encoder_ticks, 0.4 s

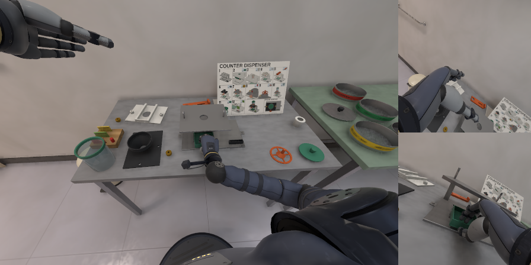R joints 11 37 -47 124 -34 -76 84, 510 -188 35, 58 -3 -82, 76 -35 55, 16, tips 15 31 124, 24 62 126, 6 62 126, -10 40 66, -21 39 60. L joints 97 39 -52 123 57 -90 131, 509 57 493, 46 -77 -44, -85 -52 2, 96, tips 15 12 123, 21 -106 124, 4 -106 125, -13 -107 122, -28 -104 102. Torso joints 596. Base. Head -21 47. Camera 125 -28 567, 64 -24 -73, -35 -94 0
2178,2473,1508,3462,1667,1182,3008,16,15,31,124,24,62,126,6,62,126,-10,40,66,-21,39,60,3153,2488,1458,3451,2693,1022,3539,96,15,12,123,21,-106,124,4,-106,125,-13,-107,122,-28,-104,102,596,0,0,2048,1812,2581

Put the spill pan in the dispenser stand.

2141,2477,1532,3445,1615,1249,3120,16,15,32,124,24,62,126,6,62,126,-10,40,65,-22,39,59,3153,2488,1458,3451,2692,1022,3539,96,15,12,123,21,-106,124,4,-106,125,-13,-107,122,-28,-104,102,596,0,0,2048,1812,2581
